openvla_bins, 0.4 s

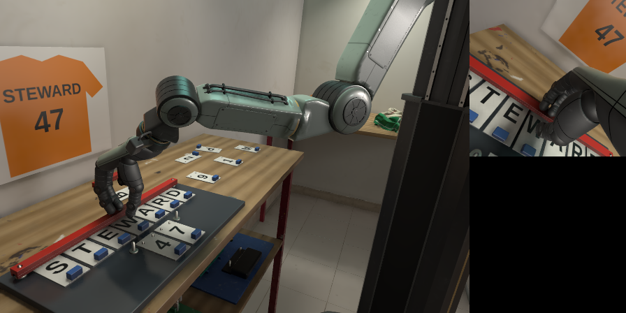R -232 103 664, -6 94 33, -90 -19 39, 22, tips 20 35 149, 31 76 150, 8 77 150, -14 48 79. Base. Camera 381, 6 -94 -33

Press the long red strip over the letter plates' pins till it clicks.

127 142 133 128 128 128 49 128 128 128 128 128 128 128 128 128 128 128 128 128 128 128
